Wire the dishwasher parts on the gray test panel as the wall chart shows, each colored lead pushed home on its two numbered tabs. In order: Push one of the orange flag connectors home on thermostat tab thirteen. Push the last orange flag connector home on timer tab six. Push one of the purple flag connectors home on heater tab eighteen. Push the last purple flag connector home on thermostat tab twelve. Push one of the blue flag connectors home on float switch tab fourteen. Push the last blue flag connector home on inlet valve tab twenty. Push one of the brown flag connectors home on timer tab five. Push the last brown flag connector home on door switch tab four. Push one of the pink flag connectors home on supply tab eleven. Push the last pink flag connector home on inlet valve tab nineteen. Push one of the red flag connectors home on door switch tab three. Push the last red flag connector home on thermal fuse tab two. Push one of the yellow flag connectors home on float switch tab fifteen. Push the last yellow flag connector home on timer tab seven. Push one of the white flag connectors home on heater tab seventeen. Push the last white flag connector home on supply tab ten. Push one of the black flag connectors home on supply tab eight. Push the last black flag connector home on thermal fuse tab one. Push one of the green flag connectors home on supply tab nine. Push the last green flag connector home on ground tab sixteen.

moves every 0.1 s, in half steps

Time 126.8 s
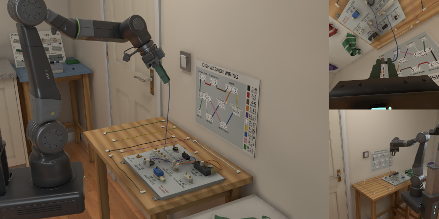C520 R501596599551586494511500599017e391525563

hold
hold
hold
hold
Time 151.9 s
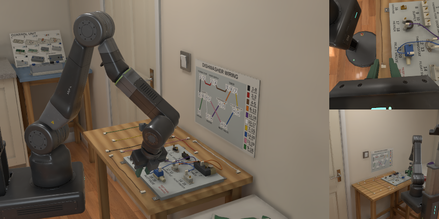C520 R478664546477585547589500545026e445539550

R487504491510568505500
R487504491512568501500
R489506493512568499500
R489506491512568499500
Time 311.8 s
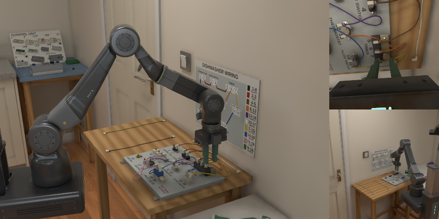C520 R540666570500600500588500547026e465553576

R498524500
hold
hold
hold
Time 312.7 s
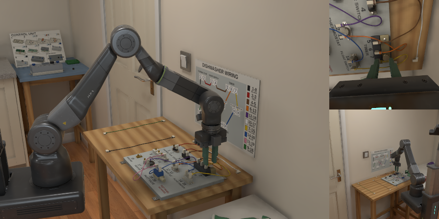C520 R539667570500600500589500546026e466554576

hold
hold
R500504498
R498484504500496498500
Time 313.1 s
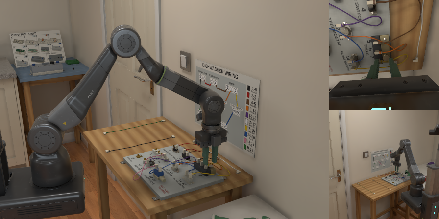C520 R540667570499600500588501547026e466554576

R495462531496480496500
R488448563493462495500
R484450592491446491500
R485460608491438489500
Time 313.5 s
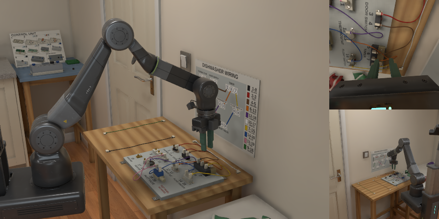C520 R538657586506600495569500572026e458548582

R484470616491434489500
R484480616491432487500
R484490614493432487500
R484500614497434486500
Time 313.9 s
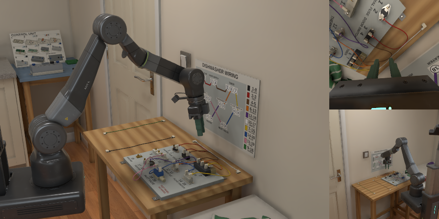C520 R534654611518598495525501597026e450545593

R484516614499434484500
R484532612501434484500
R484544610503434486500
R485554606505438488500
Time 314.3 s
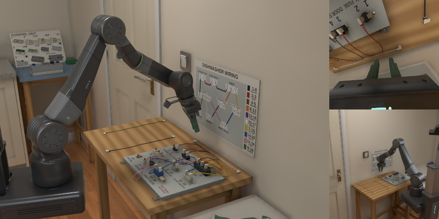C520 R531662636528596507475500597026e447547602

R490558585505450490500
R495558561503464492500
R501550532504482496500
R505538512
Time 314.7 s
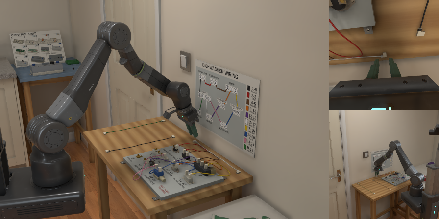C520 R530673648530594515455500589026e451554611

R504520500502500500500
hold
hold
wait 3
R500498496
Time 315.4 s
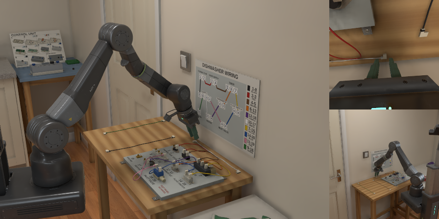C520 R531675648530594516455500589026e452555611

hold
hold
hold
R500506498
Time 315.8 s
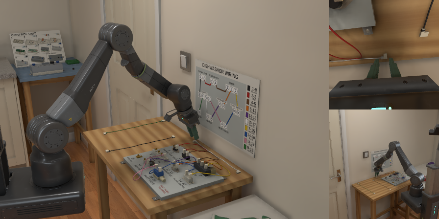C520 R531675647530594516455500589026e453555611

R502516500
R504518500500498498500
R504516500
R502510500500500500500
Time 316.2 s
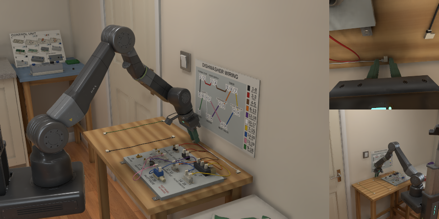C520 R532679648531594516454500589026e454558613

R500504500
hold
R498500498500500500474
hold
hold
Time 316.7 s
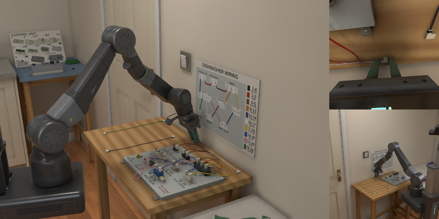C520 R532680648531594516454500589026e455558613

hold
hold
hold
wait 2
R496478502
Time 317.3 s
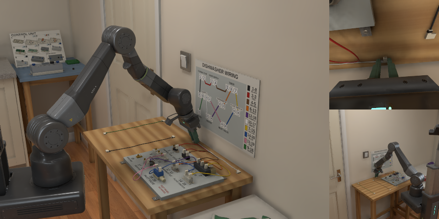C520 R532680648531594516454500589017e455558613

R489460509500498500500
R471458531500490500500
R449470555500484500500
R430476572500476500500
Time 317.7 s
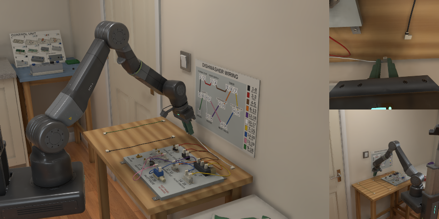C520 R524672657529594518447500585017e449554614

R417480578500466500500
R406488575500456500500
R397494563500448500500
R389498542500446500500
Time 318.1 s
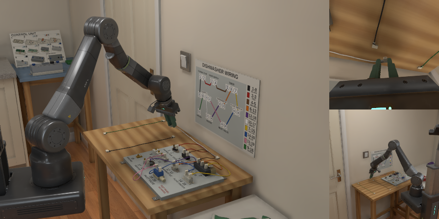C520 R506670671523594525424501565017e438550618

R381500519502448502500
R377504495502452502500
R378506481500456500500
R381506474500460500500
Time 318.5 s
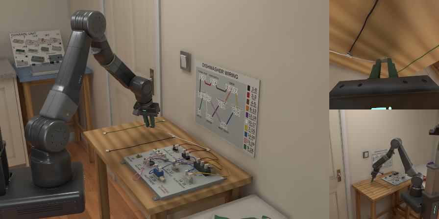C520 R480671672513594532406501534017e428544615

R387508472500464502500
R406520476500472502500
R429530486500480500500
R459534494498488500500
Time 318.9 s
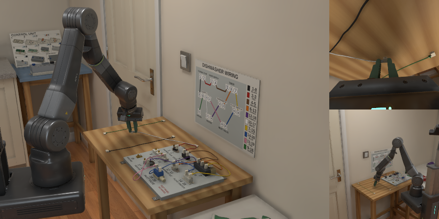C520 R459676667506594534401502512017e421541614

R484530495500496502510
R498520496500500502508
hold
hold
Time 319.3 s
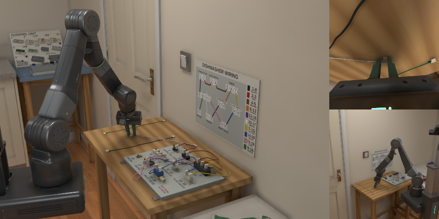C520 R458680667505594534401501511017e422543617

hold
hold
R500496498
R497490494
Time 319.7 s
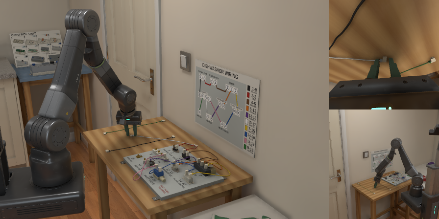C520 R458679667505594534401501511025e422543617

R497482492
R499476490
R499478490
R499486494
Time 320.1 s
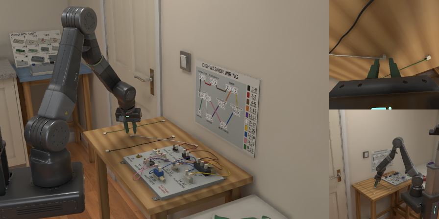C520 R458675665505594534401501511025e420540613

hold
hold
hold
R498500498496500500500
R498500500488502501500
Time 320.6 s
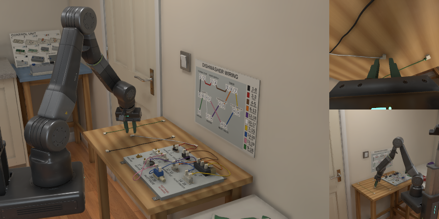C520 R458675665504595531401501512025e420540613

R500500502476502504500
R502500504466504505500
R502500504458506506500
R504500504450506506500
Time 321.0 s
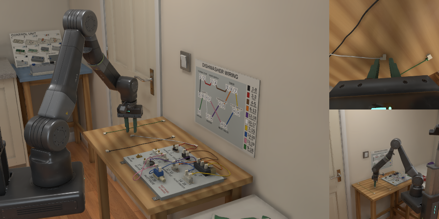C520 R458675666501600505401500515025e419543619

R505498506447506509500
R505498506447506509500
R502500504447506511500
R500500504447506511500
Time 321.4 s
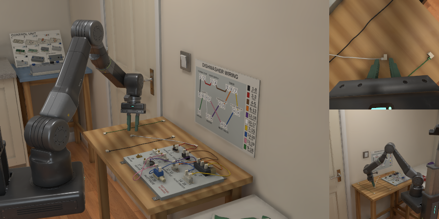C520 R459675668493593465402500519025e422554633

R502500504453506510500
R502500502459506510500
R500500500467504509500
R500500500474502506500
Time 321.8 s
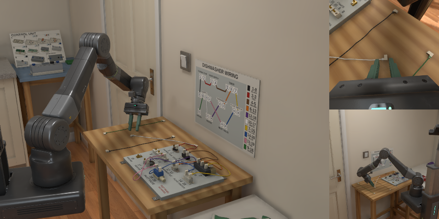C520 R460675669486579440403500523025e426568645

R500500498486502503500
R498500498
hold
hold
R497506492
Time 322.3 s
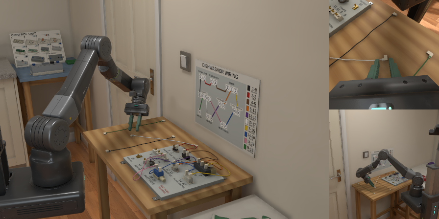C520 R460675669485576437403500523025e427572648

R495512484
R494514482
R495512486
R497508490
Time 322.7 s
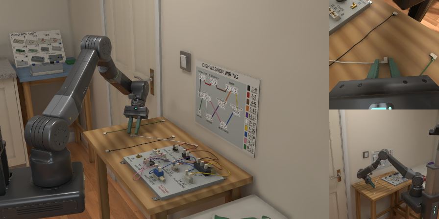C520 R459679667485576437403500523025e427572647

R497504494
hold
hold
R498500498502500500475
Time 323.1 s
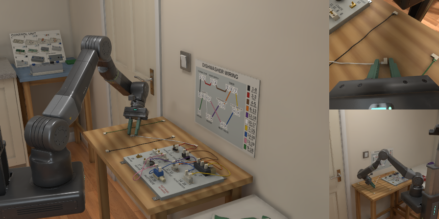C520 R459679666485577437403500523025e427572647

hold
hold
R500498498
hold
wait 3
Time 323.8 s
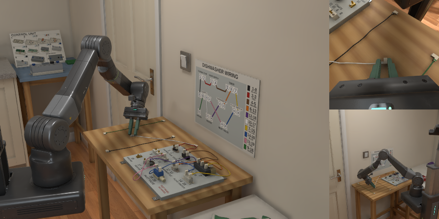C520 R459679666485577438403500523017e427572647

R504474496
R509448493502498500500
R521422486510494497500
R532406479522488496500
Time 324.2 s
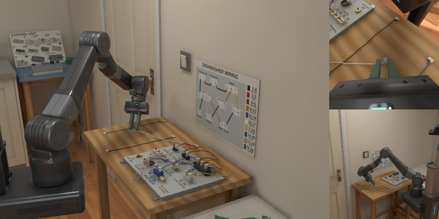C520 R461670665487579440402500521017e426565642

R544392472540482494500
R551386467552476493500
R557382463558472493500
R557382465558470497500
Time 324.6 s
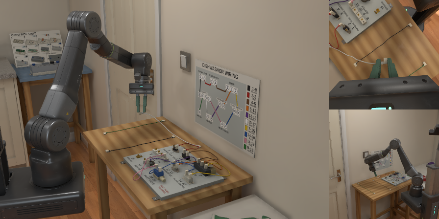C520 R471649659497594465400499507017e422542616

R557384465558470501500
R557384465558472503500
R547386464557472507500
R531388463557468511500
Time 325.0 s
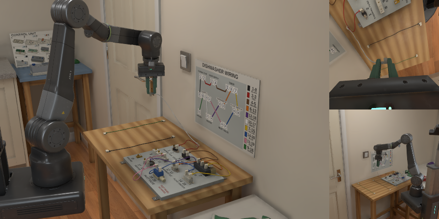C520 R483624652498600509401500485017e416531590

R493400463556464515500
R450418460550460516500
R407450466537462515500
R379478475525468514500
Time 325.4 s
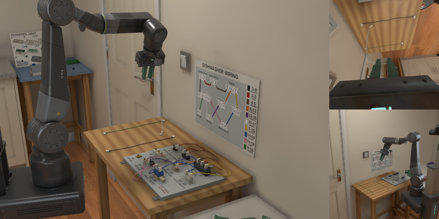C520 R475603643478587545410501456017e408526576

R376496481517472511500
R388502482511476509500
R412504486507482507500
R435504490505486506500
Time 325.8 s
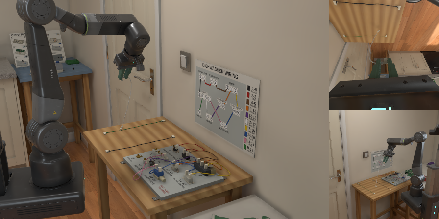C520 R452603640465580549419501441017e396525567

R463502493502492504500
hold
hold
hold
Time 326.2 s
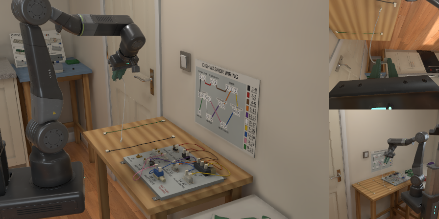C520 R448603639462579549421500438017e394525565

hold
hold
R500502500
hold
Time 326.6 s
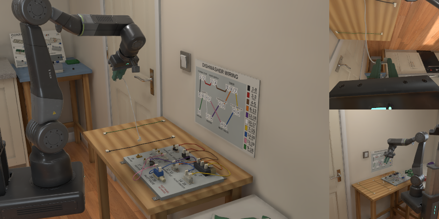C520 R448603639462579549421500438017e394525565

hold
hold
hold
hold
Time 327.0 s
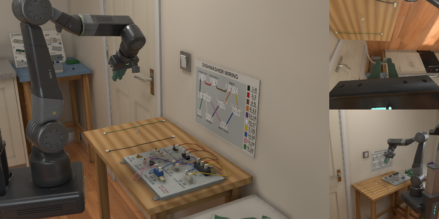C520 R448603639462579549421500438017e394525566

hold
hold
hold
hold
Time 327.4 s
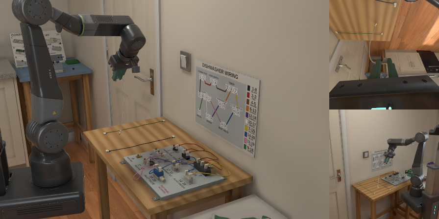C520 R448603639462579549421500438017e394525566

hold
hold
hold
hold
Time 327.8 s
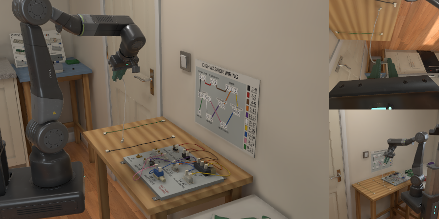C520 R448603639462579549421500438017e394525566

hold
R500500500
hold
hold
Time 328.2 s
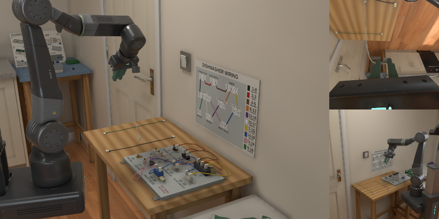C520 R448603639462579549421500438017e394525566

hold
hold
hold
hold
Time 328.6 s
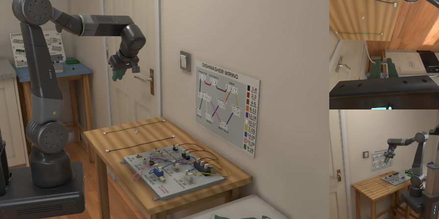C520 R448603639462579549421500438017e394525566

hold
hold
hold
hold
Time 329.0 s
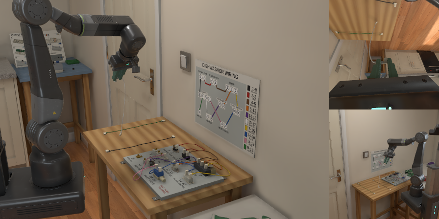C520 R448603639462579549421500438017e394525566

hold
hold
hold
R502522498
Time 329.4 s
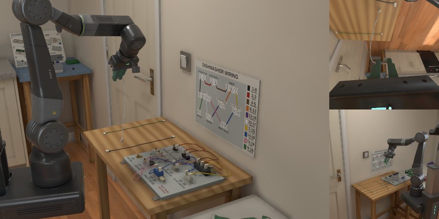C520 R448603639462579549421500438017e394525566

R508544495
R532554481500500502500
R561554464502502502500
R584556450
